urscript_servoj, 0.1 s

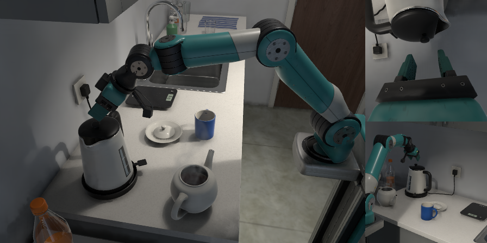R joints -16 37 67 8 34 3, 886 57 294, 67 8 -74, -12 99 0, 50. Torso joints 721. Camera 540 650 720, 16 -79 -59, -98 -19 -1
servoj([-0.2812, 0.6423, 1.1638, 0.1330, 0.5939, 0.0464])
rq_move(119)
set_torso([0.721])

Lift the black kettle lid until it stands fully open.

servoj([-0.2826, 0.6528, 1.1564, 0.1320, 0.5886, 0.0478])
